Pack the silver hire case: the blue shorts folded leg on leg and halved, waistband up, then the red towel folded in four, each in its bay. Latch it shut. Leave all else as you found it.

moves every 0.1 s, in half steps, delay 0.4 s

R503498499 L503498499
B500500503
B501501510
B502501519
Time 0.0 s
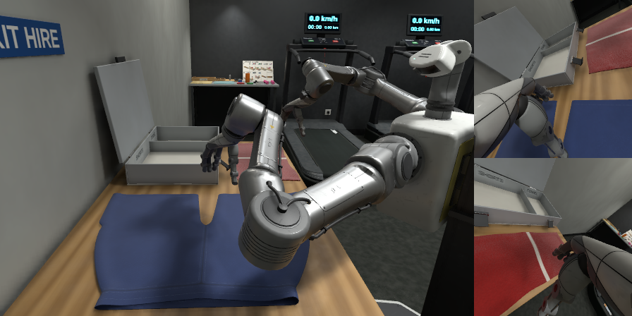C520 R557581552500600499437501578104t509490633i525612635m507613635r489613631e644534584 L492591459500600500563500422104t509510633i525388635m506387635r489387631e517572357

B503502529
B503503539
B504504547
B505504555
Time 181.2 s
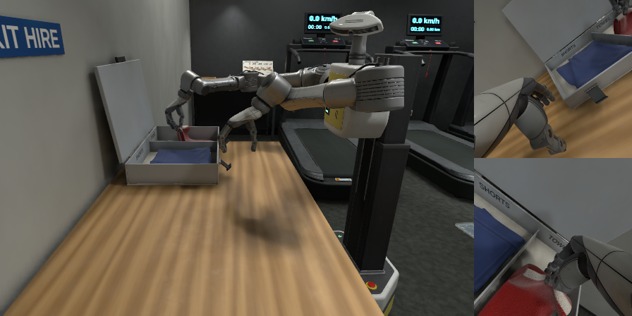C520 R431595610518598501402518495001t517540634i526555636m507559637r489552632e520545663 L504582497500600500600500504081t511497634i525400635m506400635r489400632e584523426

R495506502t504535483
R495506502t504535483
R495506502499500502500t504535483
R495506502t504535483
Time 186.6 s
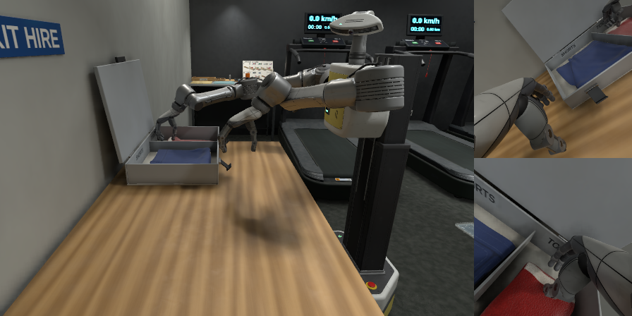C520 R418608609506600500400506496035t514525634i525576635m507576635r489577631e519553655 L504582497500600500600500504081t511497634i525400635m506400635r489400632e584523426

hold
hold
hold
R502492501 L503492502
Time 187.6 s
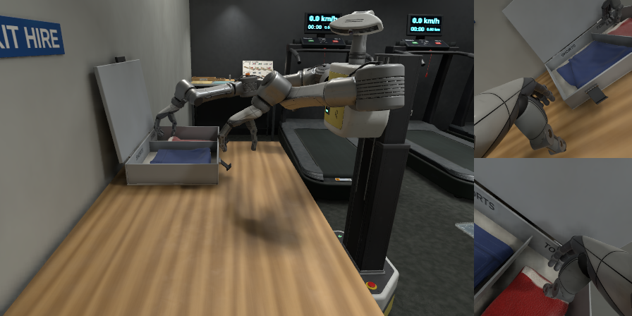C520 R418602609506600500400506495035t514525634i525576635m507576635r489577631e519549655 L504581497500600500600500504081t511497634i525400635m506400635r489400632e584521426

R502464501e498468492 L501464503e493468501
R502468501e498470492 L503468504e493472501
R503470502e499474493 L503470502e495476502
R503470504e499474493 L502470501e494474499
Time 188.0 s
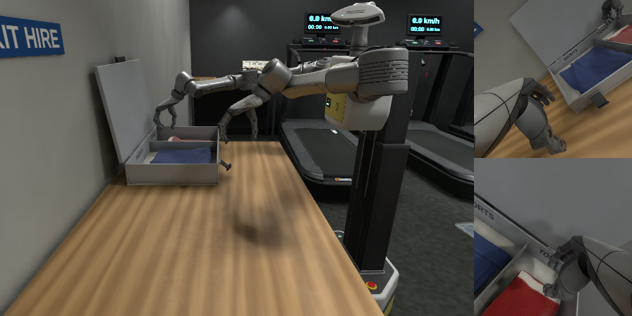C520 R418593609506600500400506495035t514525634i525576635m507576635r489577631e519540656 L504571497500600500600500504081t511497634i525400635m506400635r489400632e584513426

R503464502e499468490 L502464501e495470502
R503462502e499466490 L503462502e495468502
R503460502e498464492 L503460502e495464502
R503462502e498466492 L501462503e493466501
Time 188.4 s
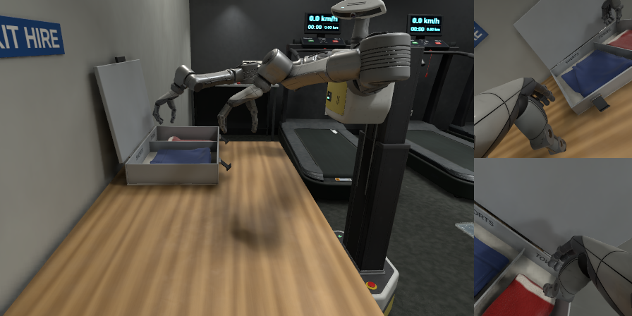C520 R418586609506600500400506495035t514525634i525576635m507576635r489577631e519533656 L504565497500600500600500504081t511497634i525400635m506400635r489400632e584506426

R502464501e499466490 L501464503e493468501
R502464501e499466490 L503464502e495468502
R503464502e498468492 L503464502e495470502
R503464502e499470493 L502464501e495470502
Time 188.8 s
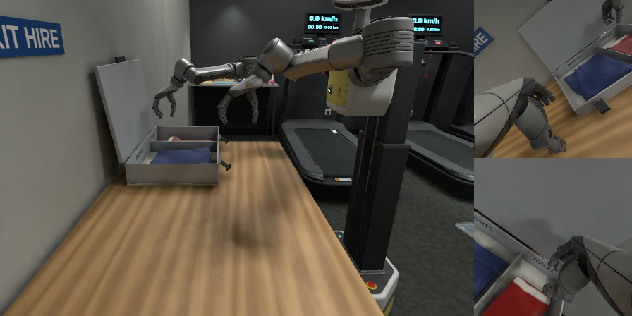C520 R418578609506600500400506495035t514525634i525576635m507576635r489577631e519526656 L504557497500600500600500504081t511497634i525400635m506400635r489400632e584498426

R503470502e499472490 L501470503e493474501
R503480504e499476490 L503478504e490478501
Re499488490 L503490502e490488501
R503498502
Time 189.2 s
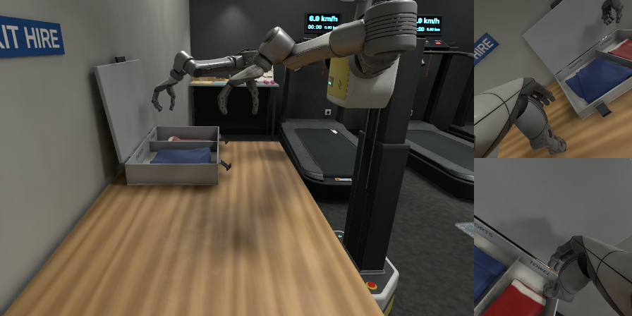C520 R418571609506600500400506495035t514525634i525576635m507576635r489577631e519518656 L504549497500600500600500504081t511497634i525400635m506400635r489400632e584490426

hold
hold
hold
B500502500
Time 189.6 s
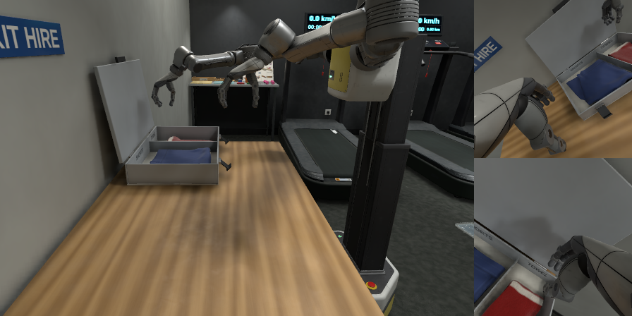C520 R418566609506600500400506495035t514525634i525576635m507576635r489577631e519513656 L504545497500600500600500504081t511497634i525400635m506400635r489400632e584485426

B500511500
B500525500
B500538500
R503494486502500501500 B500547501
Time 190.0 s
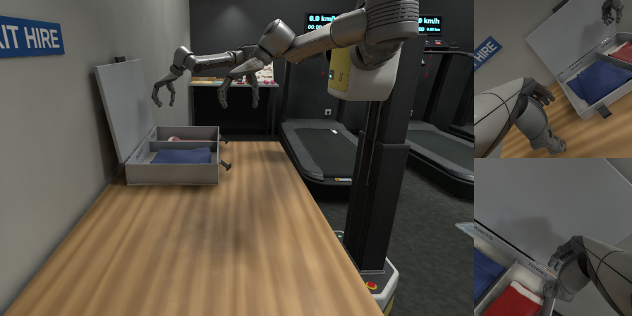C520 R418567609506600500400506495035t514525634i525576635m507576635r489577631e519513656 L504545497500600500600500504081t511497634i525400635m506400635r489400632e584485426

B500550501
B500546501
B500538500
B500525500
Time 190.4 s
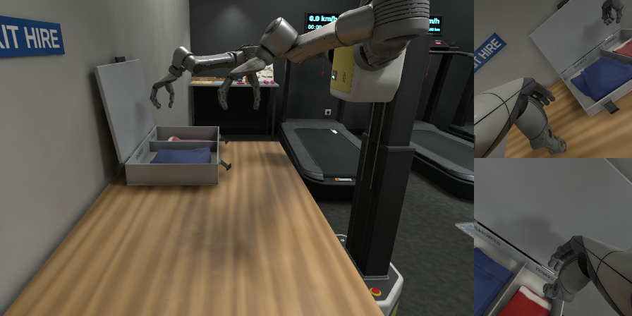C520 R419567598506600499400506495035t514525634i525576635m507576635r489577631e519513646 L505545485500600499600500504081t511497634i525400635m506400635r489400632e585485416

hold
hold
hold
hold
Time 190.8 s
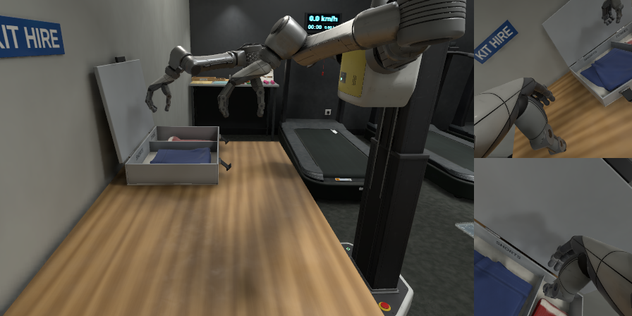C520 R420566576505600501400505495035t514525634i525576635m507576635r489577631e520513626 L506545464500600500600500505081t511497634i525400635m506400635r489400632e586485396

hold
hold
hold
hold
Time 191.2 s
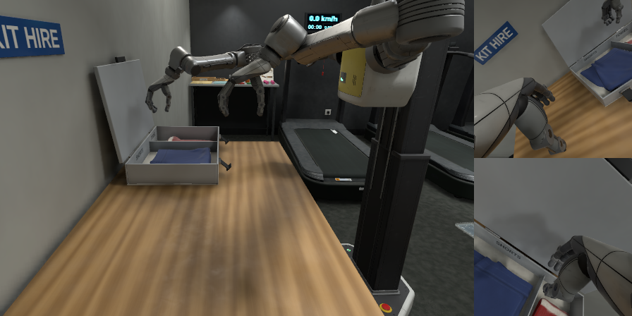C520 R420567578505600500400505495035t514525634i525576635m507576635r489577631e521513624 L506544466500600500600500504081t511497634i525400635m506400635r489400632e585485394

R504496505t500499500i500501500m500501500r500501500
R504480500500500504500t499497500i500503500m500503500r500503500
R505458496499500511500i500503500
R504436493497500517500
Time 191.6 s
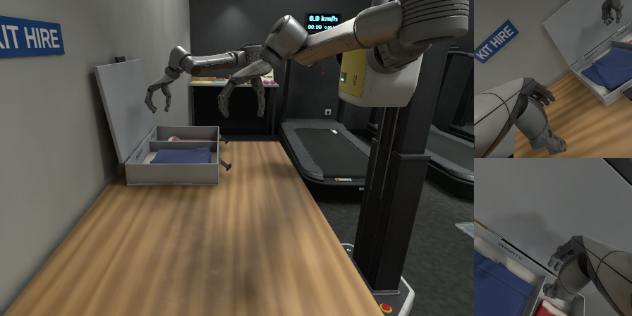C520 R420566576505600500400505495035t514525634i525576635m507576635r489577631e520513623 L506545464500600500600500505081t511497634i525400635m506400635r489400632e586485394

R504424493498500520500
R501418494500500521500
R499420493500500521500
R498420492497500521500e500476509
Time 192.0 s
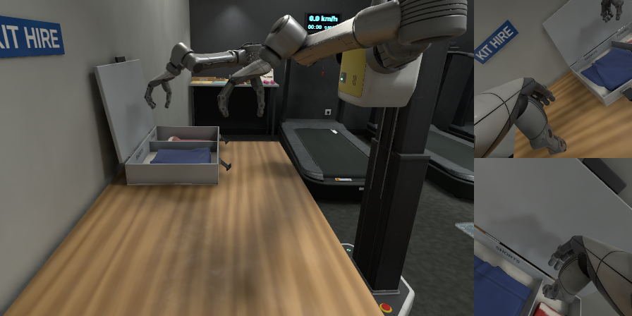C520 R420560576500600500400500495040t514522634i525579635m507579635r489580631e521512626 L506545464500600500600500505081t511497634i525400635m506400635r489400632e586485394

R498420492497500521500e501472510
R497420494499500522500
R492420493499500522500
R487420495498500520500
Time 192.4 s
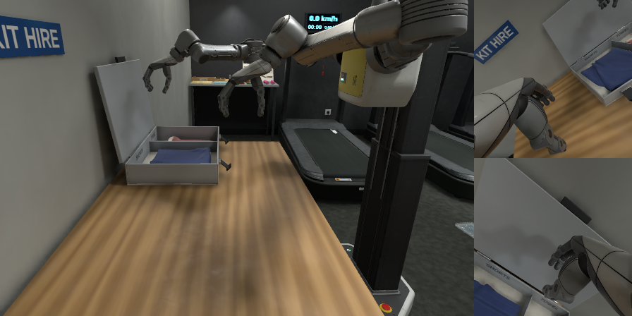C520 R419543574484599499401484495041t514522634i525579635m507579635r489580631e522508631 L506545465500600500600500505081t511497634i525400635m506400635r489400632e586485394

R483424493498500520500
R477428492499500522500
R469432494499500522500
R457444494498500520500e487488463
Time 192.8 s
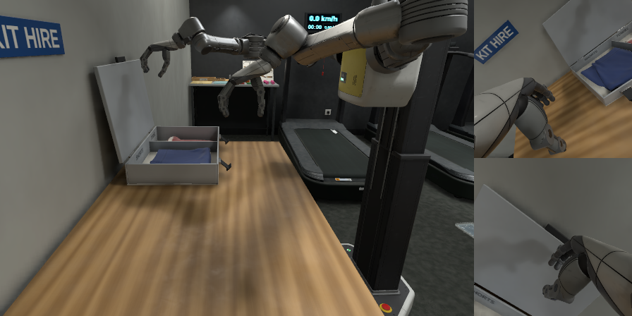C520 R416525572467595499406467496041t514522634i525579635m507579635r489580631e522502633 L506545465500600500600500505081t511497634i525400635m506400635r489400632e586485394

R453458494498500515500e486486455
R459474495500500512500e488492456
R471484498500500509500
R486494504
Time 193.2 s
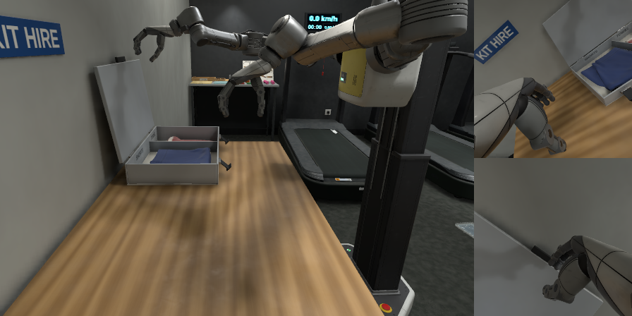C520 R409510570453588498412453496041t514522634i525579635m507579635r489580631e521499630 L506545464500600500600500505081t511497634i525400635m506400635r489400632e586485394

R498498503
hold
hold
hold
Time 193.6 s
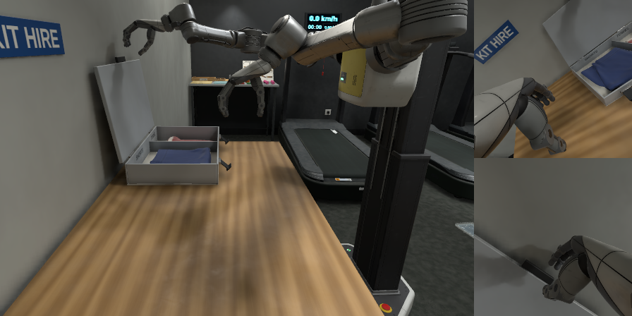C520 R400505569448585498415447497041t514522634i525579635m507579635r489580631e519496622 L506545464500600500600500505081t511497634i525400635m506400635r489400632e586485394

hold
R496498503t501504500i500497500m500496500r500497500
R488498500i500498500m500499500r500495500
R483500497t501514498i499493499m500496499
R480500495t500501500i500498500m500498500r500499500
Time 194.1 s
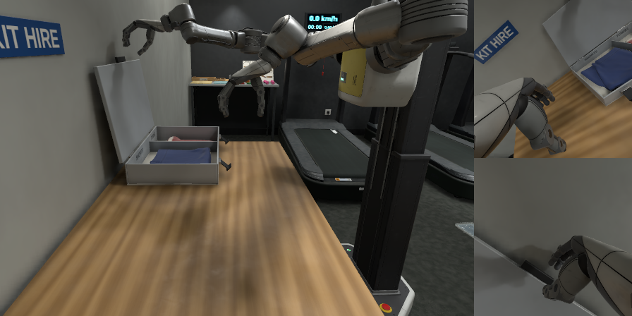C520 R400505569447585497415447497041t514522634i525579635m507579635r489580631e519496622 L506545464500600500600500505081t511497634i525400635m506400635r489400632e586485394

R477502496t500505499i500497499m500497499r500500501
R479506497t499495501i500501500m500499500
R482512499502500501500r500499500
R486516501i500501501
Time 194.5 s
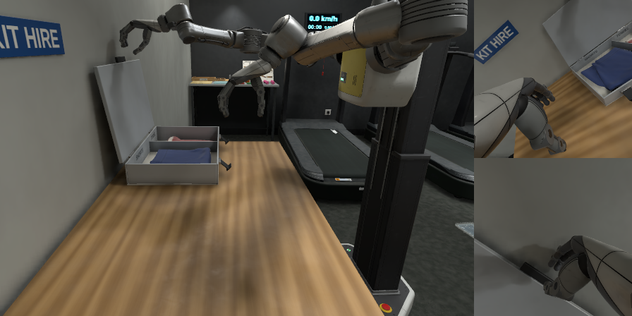C520 R396505568447585497415447496028t515531633i524574635m507576635r489575631e518496618 L506545464500600500600500505081t511497634i525400635m506400635r489400632e586485394

R492522502t500499500
R495526504m500503501
R495532504
R498534503m500506502
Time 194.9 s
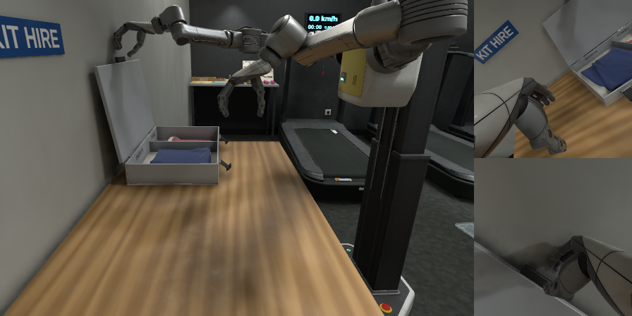C520 R391507567447585498415447496031t515527634i525575635m507574635r489575632e517496610 L506545464500600500600500505081t511497634i525400635m506400635r489400632e586485394

R498534503m500507502
R501530503m500509503
R500532504m500509503
R495532504m500507503
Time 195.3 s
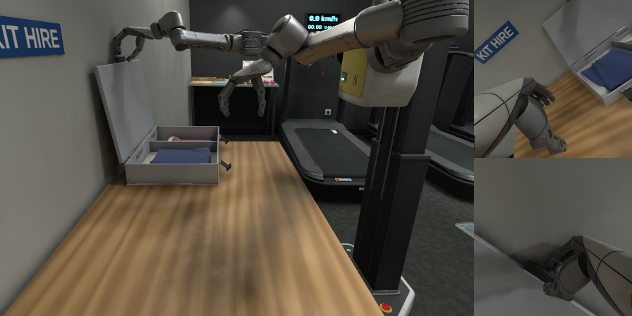C520 R390512567446584498416446496029t515527634i525575636m507570634r489575631e517499608 L506545464500600500600500505081t511497634i525400635m506400635r489400632e586485394

R494532503
Ri500497499
Ri500499500
Rm500510503
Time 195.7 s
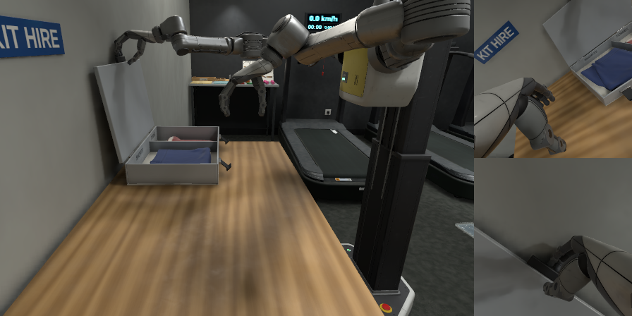C520 R391514567445583498417445496032t515527634i525577636m506575634r489575631e517502609 L507544464500600500600500505081t511497634i525400635m506400635r489400632e586485394

R502504505m500511503
R513502505m500512503
R527500506e504496534
R533494507m501508501e505496537
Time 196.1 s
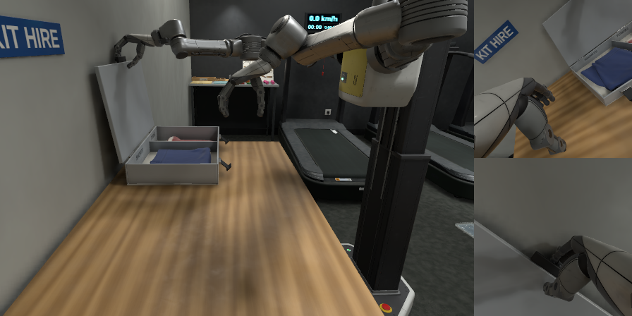C520 R390518567446584498416446496029t515527634i525574635m506570635r489575631e517503608 L506545464500600500600500505081t511497634i525400635m506400635r489400632e585485394

R536492506m500499499
R537492504498498499500m500494498
R537496503m500493498
R537498503
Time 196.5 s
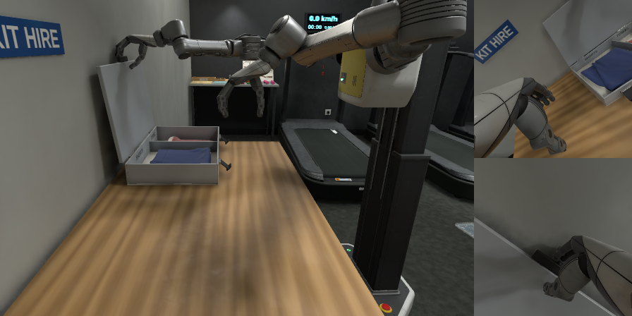C520 R393518567446584498416446496035t515527634i525575636m506581638r489575631e517503613 L506545464500600500600500505081t511497634i525400635m506400635r489400632e586485394

R538500505
R539498504
R541498505
R543498506e509500528
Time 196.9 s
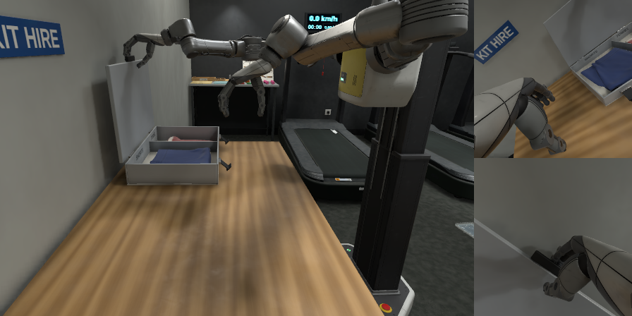C520 R400517567447584497416447496032t515527634i525574636m507576636r489575631e519504622 L506545464500600500600500505081t511497634i525400635m506400635r489400632e586485394

R545498505
R548502504
R548506504
R550506505
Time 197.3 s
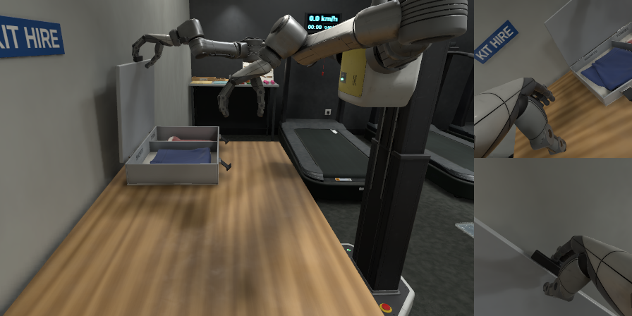C520 R408517568447585497416447496031t515527634i525574636m507575635r489575631e521506629 L506545464500600500600500505081t511497634i525400635m506400635r489400632e586485394

R551508503500500500500
R552510506e513512526
R553512504500500500500e515512527
R553514504499500502500e512510523
